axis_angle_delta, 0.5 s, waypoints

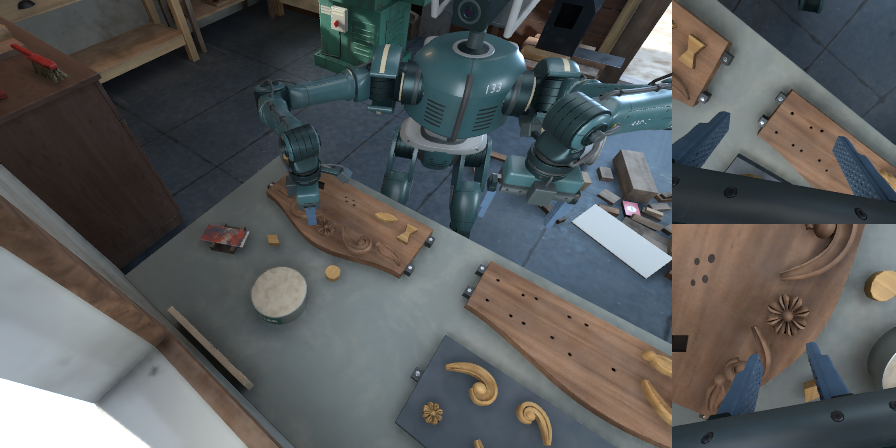R 466 -318 85, -1 0 -100, 94 33 -1, 47. L 480 103 201, 0 0 -100, 0 100 0, 110. Base. Camera 939 -119 697, -58 -17 -79, -24 97 -3

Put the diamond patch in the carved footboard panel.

right position: 5.9 -9.2 -1.9; rotation: -0.09 -0.03 -1.00 8.2
left position: 0.0 0.0 0.0
base: 0.0 0.0 0.0
